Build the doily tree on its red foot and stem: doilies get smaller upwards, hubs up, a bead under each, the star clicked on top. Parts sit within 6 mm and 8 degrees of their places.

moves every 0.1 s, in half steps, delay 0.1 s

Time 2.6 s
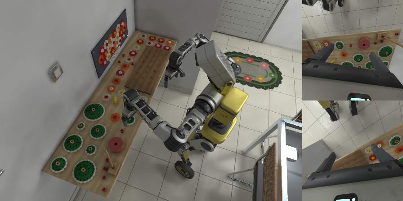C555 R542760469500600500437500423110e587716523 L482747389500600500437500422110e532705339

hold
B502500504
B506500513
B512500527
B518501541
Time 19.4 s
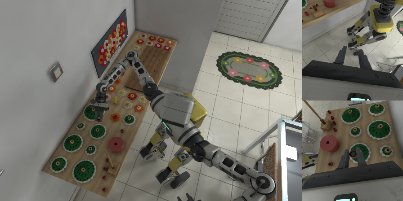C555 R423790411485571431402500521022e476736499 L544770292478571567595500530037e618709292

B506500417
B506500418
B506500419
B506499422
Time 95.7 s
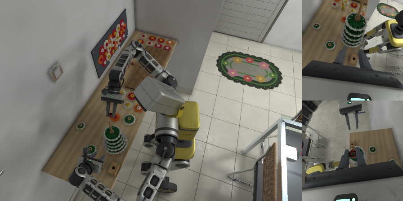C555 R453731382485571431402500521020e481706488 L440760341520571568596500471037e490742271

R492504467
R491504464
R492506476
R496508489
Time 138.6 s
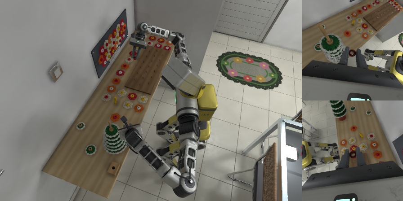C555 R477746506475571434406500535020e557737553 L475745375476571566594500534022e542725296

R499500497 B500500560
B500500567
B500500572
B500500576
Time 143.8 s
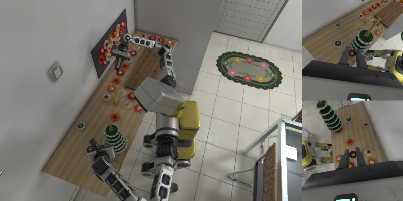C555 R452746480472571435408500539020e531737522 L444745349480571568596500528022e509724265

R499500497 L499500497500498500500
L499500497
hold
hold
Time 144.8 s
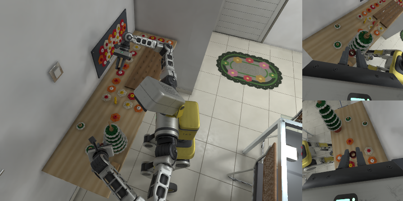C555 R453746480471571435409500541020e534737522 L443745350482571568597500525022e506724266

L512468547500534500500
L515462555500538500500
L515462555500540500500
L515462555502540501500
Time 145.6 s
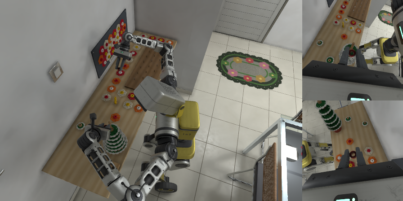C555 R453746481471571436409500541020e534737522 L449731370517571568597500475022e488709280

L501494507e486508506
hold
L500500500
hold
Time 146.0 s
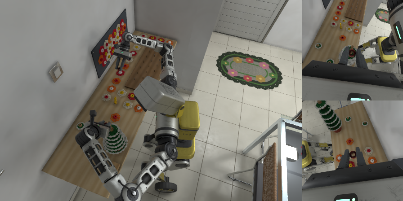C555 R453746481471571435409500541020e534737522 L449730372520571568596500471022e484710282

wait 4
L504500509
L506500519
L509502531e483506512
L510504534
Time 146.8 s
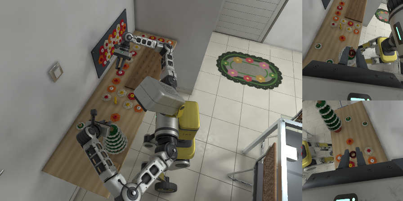C555 R453746481471571435409500541020e534737522 L450730374520571567596500471022e483710283

L506506523
L502508510
L501512503
L500518500
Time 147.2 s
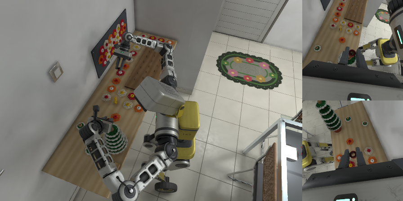C555 R453746481471571435409500541020e534737522 L451731379520571567596500471022e481711285

L500522500
L500528500
L500556500
L500584500
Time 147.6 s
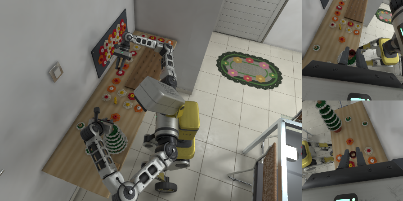C555 R453746481471571435409500541020e534737522 L451735379520571568596500471022e480713284

L500576500
L501552498e501512494
L500528500e502502496
L500512500500500500518
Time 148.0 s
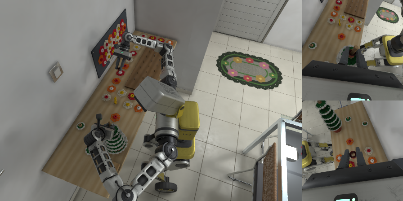C555 R453746481471571435409500541020e534737522 L451750379520571568596500471022e480718282

hold
hold
hold
hold
L499498497
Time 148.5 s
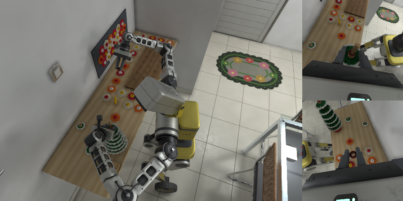C555 R453746481471571435409500541020e534737522 L451752379520571568596500471040e480718282

L497498492
L489496463
L479494434
L467500414
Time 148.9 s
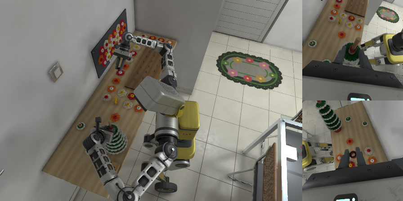C555 R453746481471571435409500541020e534737522 L450751374520571568596500471040e481719280

L460512415
L450542444
L444568478500498500500
L440588504e464514522
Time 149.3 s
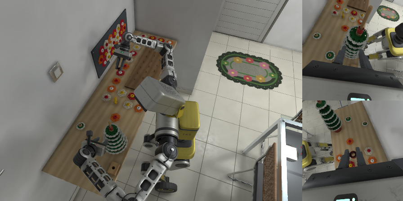C555 R453746480471571435409500541020e534737522 L440757359520571568596500472040e485724276

L440594517500498500500
L441596524
L440596526500496500500
L441596524
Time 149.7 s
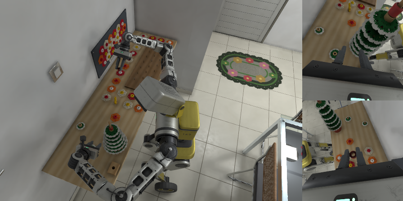C555 R453746481471571436409500541020e534737522 L428777363520570568596500473040e476729282

L442596522499496502500
L443594525e453538555
Re500500500 L445588524e459546555
L455570518499498502500e470550546
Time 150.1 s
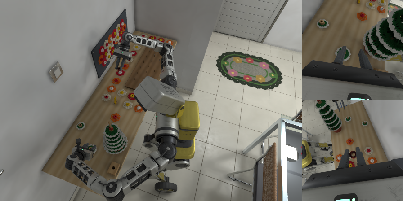C555 R453746480471571436409500541020e534737522 L415797368518571569597500474040e466738292

L470550510e482538531
L484524505500498500500e491520518
L494510504500498500500
hold
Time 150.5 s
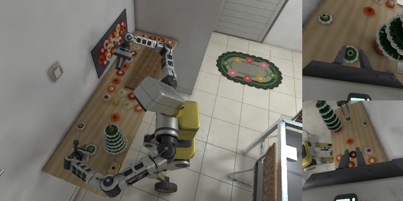C555 R453746481471571435409500541020e534737522 L410806370518571569597500475040e461746300

L500500500
hold
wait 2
L500516504500500500497
L500530509500500500496
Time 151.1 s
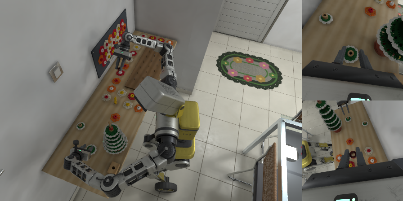C555 R453746481471571435409500541020e534737522 L410806370517571569597500476038e461746300

L502540510
L501536507500500500497
L502530505
L501520503500500500497
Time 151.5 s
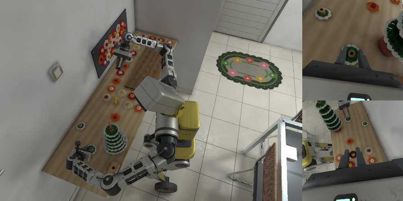C555 R453746481471571435409500541020e534737522 L410814372517571569597500475033e460750302

L499512502
L499506502500500500497
hold
L500502500500500500497
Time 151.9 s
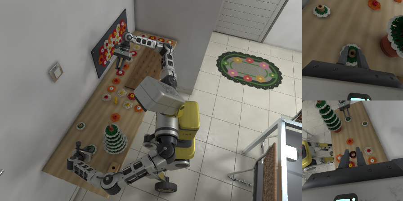C555 R453746481471571435409500541020e534737522 L410817372517571569597500475027e460752303

hold
L500500500500500500497
hold
hold
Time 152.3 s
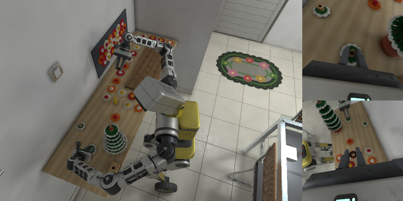C555 R453746481471571435409500541020e534737522 L410817372517571569597500475022e460752303

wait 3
L500494500
L501470498
L504442500
L513416502e509446473
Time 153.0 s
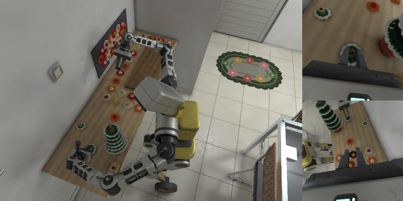C555 R453746481471571435409500541020e534737522 L410813372517571569597500476021e460751302

L522402504
L530394504
L534392504500502500500
L535390506
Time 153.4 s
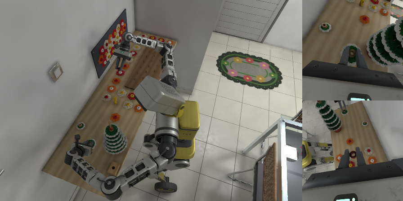C555 R453746481471571435409500541020e534737522 L415792373517571569597500476021e463740296

L535390506500502500500e518444482
L535392506
L536392504501502498500
L538390505501504498500
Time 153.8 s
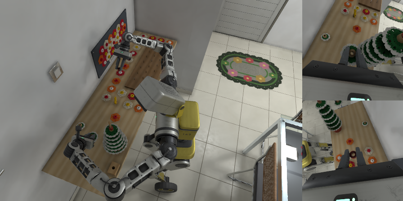C555 R453746481471571435409500541020e534737522 L422768374517571568597501475021e468729291

L535390506
L535392506e516452499
L537392507500502500500e517450502
L541396507e516456504
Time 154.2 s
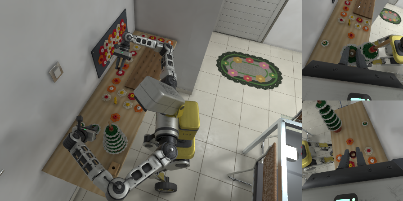C555 R453746481471571435409500541020e534737522 L430745375519571568596500473021e471719289

L547406508500502500500e517464502
L563438509e523476489
L575472511501502498500e526488479
L568500512
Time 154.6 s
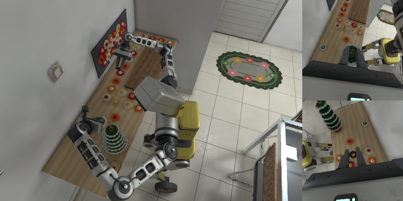C555 R453746481471571435409500541020e534737522 L442728377519571568596500472021e476712289

L549514509500502500500
L527514504
L511506501
L504502500
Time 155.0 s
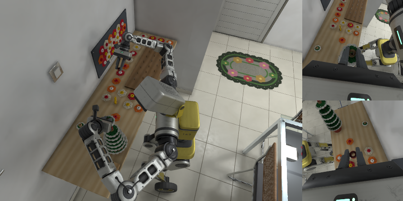C555 R453746481471571435409500541020e534737522 L451730379520571567596500471021e480712285

hold
hold
hold
R500500500500500500496 L498504499
R500500500500500500509 L498510499
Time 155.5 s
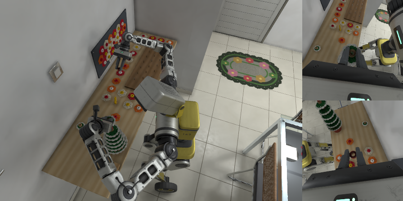C555 R453746481471571435409500541020e534737522 L451730379520571568596500471021e480712285

L498516499
R501498494 L500518500
R500494469500498500509 L500514500
R499490439500496500509 L500512500
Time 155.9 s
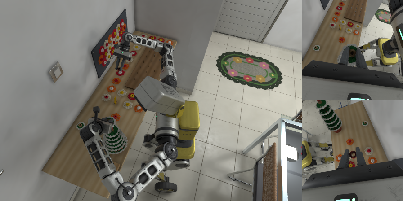C555 R453745479471571435409500541020e534737522 L451733379520571568596500471021e480713284

R500486411500494500500 L500536500
R500482393500494500500 L500564500
R499482386500492500509 L500566500e501522489
R499482386500492500500 L498548499e501514494
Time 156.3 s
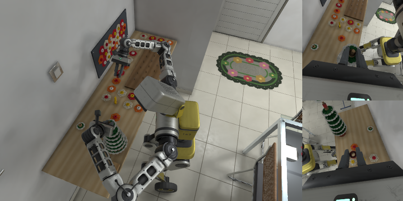C555 R453742460474571435407500537020e529734522 L451743379520571568596500471021e479717283

R500480388497492501500 L500526500e502506496
R500480388497494501500 L500510500500500500519
R501480386500494500500e437446473 L500502500
R499482386500492500500e433440464
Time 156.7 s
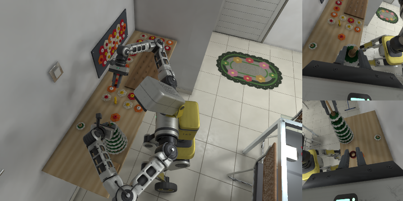C555 R453738435478571433405500532020e517726519 L451748379520571568596500471040e480718282

R499482386499492502500 L498500495
R498482387497494501500 L496498487
R500480388497494501500 L487492455
R501482386500492500500e436444432 L476488423
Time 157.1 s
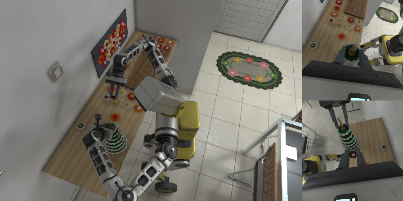C555 R453735411481571432404500527020e502713510 L451747377520571567596500471040e480719281

R499482386500492500500e440444423 L470488400
R499482394500494500500 L469490393
R498486419497496501500 L469492393
R499490444 L470494400
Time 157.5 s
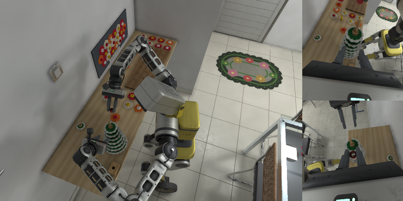C555 R453731388485571431402500521020e489702494 L444745355520571568596500471040e487723275

R499494470500498500500 L476494423
R499496488500498500500 L485496450e509498496
L494498477
L498500495
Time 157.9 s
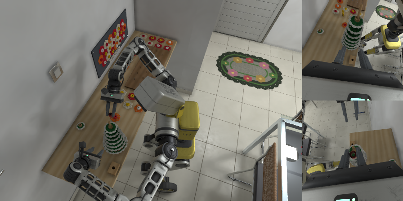C555 R452730382486571431402500520020e485699487 L440744341520571568596500471040e491725272

hold
hold
hold
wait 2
R499500488500500500507
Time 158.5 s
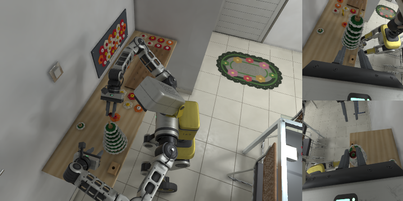C555 R452730382486571431402500520020e485700488 L440744340520571568596500471040e491725272

R495502475
R491504464
R490504462
R496506473
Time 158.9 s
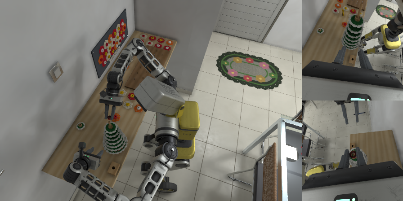C555 R451730377486571431402500520020e483699484 L440744340520571567596500471040e491725272

R497508487
R499512497
R500518500
R500532500
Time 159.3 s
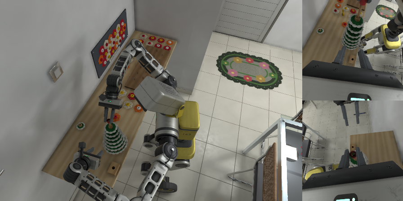C555 R451732374486571431402500520020e481698480 L440744341520571567596500471040e491725272

R500544500
R500546500e497504501
R499540502
R500526500
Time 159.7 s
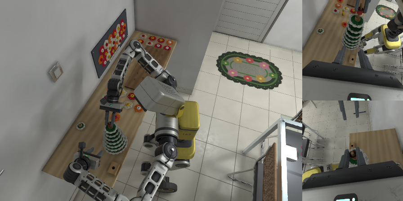C555 R451741374486571431402500520020e480700481 L440744341520571568596500471040e491725272

R500512500500500500520
hold
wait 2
R501500503
R503500508
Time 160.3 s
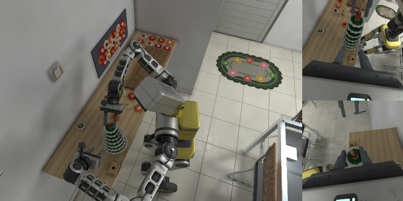C555 R451744374486571431402500520040e480700481 L440744340520571568596500471040e491725272

R504498520
R509494554
R515494586500502500500
R504504598500506500500
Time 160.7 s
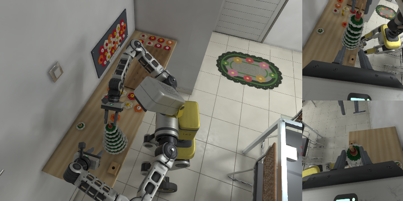C555 R452743379486571431402500520040e482702486 L440744340520571568596500471040e491725272

R487518589500510500500
R458544566500518500500 L498500499
R432566542500526500500e504514511
R418578526501532498500e487504491
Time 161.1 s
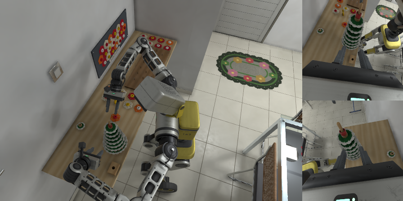C555 R449747398480570432404500528040e491709501 L440744341520571568596500471040e491725272

R413578521502532501500
R414578520502532501500
R414580520500532500500
R412580519500534500500
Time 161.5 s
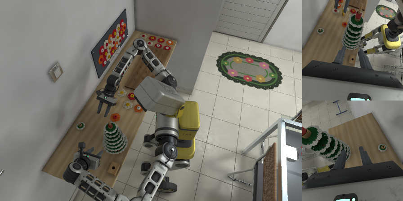C555 R431764403465571438413500549040e487711498 L440744340520571567596500471040e491725272

R412580519500534500500
R412578519499532502500e455532464
R413578521499532502500e455550469
R413578521500534500500
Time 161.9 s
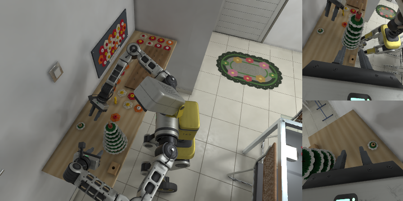C555 R413781407452571448427500568040e478715490 L440744340520571567596500471040e491725272

R412578519500534500500
R415576518502532501500
R419570518499530502500
R437554513499524502500
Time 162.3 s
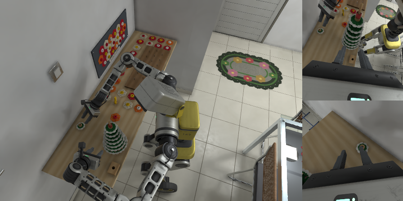C555 R395798412441571461445500583040e469728483 L440744340520571567596500471040e491725272

R458536508499516502500
R476518504500508500500e491514482
R490506502500504500500e493504487
R496500498e498496495
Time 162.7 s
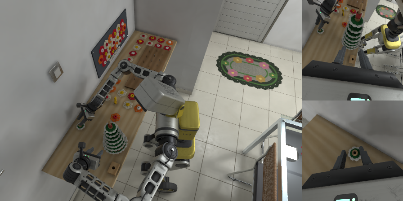C555 R385807414437571468455500590040e465736477 L440744340520571567596500471040e491725272

hold
hold
R499500502
hold
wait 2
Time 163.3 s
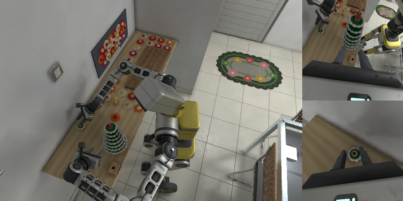C555 R385807414437571469456500590040e465735477 L440744340520571568596500471040e491725272

R495516497500500500497
R491532496
R490540493
R492536494500500500497
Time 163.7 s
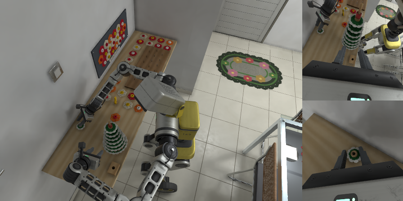C555 R383811414437571469456500590037e464738475 L440744340520571568596500471040e491725272

R495528497
R498520499500500500497
R498512499
R500506500500500500497
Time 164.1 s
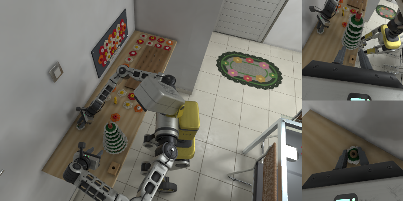C555 R383817413437571469456500590031e464743473 L440744340520571568596500471040e491725272

R500502500
R500502500500500500497
hold
R500500500500500500497
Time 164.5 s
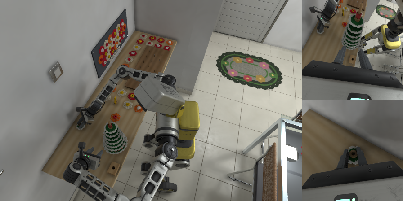C555 R382817413437571469456500590025e464743473 L440744340520571568596500471040e491725272

hold
hold
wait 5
R500492500
R503466499e499470506
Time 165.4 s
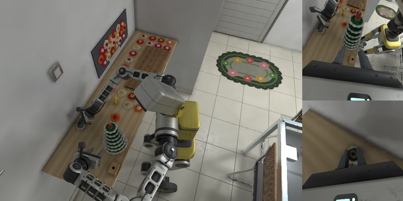C555 R382817413437571469456500590023e464743473 L440744340520571568596500471040e491725272

R509434496500498500500e506448514
R525414486502490501500e512434521
R545408473500480500500e518430527
R556408468500476500500e522430527
